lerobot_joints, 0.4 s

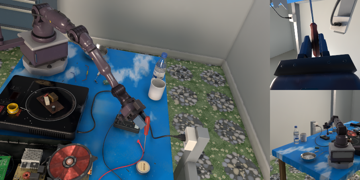R joints -2 80 7 46 11 -17 149, 730 62 854, 95 5 -32, -13 96 -24, 21. Camera 1134 -547 1644, -48 59 -65, 67 73 17
{"j1.pos": -2.5, "j2.pos": 79.7, "j3.pos": 7.5, "j4.pos": 45.8, "j5.pos": 10.7, "j6.pos": -17.4, "j7.pos": 148.7, "grip.pos": 23}

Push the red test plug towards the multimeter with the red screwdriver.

{"j1.pos": -1.8, "j2.pos": 71.9, "j3.pos": 6.0, "j4.pos": 57.8, "j5.pos": 13.9, "j6.pos": -16.3, "j7.pos": 147.7, "grip.pos": 0}
